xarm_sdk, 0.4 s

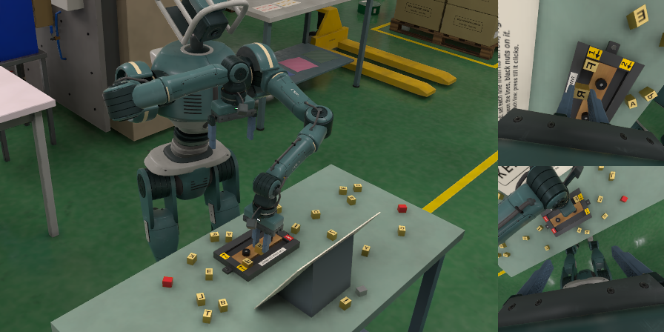R 349 -51 369, 0 0 -100, 0 -100 0, 110. L 481 -15 73, -1 -1 -100, -94 -34 1, 25. Base. Camera 1587 -788 1163, -72 46 -52, 51 86 6
right.set_servo_cartesian([349.0, -51.2, 368.9, -180.0, 0.0, -0.1])
right.set_gripper_position(850)
left.set_servo_cartesian([481.1, -14.7, 73.2, 179.4, -0.3, -70.0])
left.set_gripper_position(195)
base.move(0.0, 0.0, 0.0)

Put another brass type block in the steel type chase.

right.set_servo_cartesian([348.9, -51.0, 369.0, -179.9, 0.0, 0.0])
left.set_servo_cartesian([482.0, -34.7, 55.4, 179.5, -0.5, -74.4])
left.set_gripper_position(128)
base.move(0.0, 0.1, 0.0)
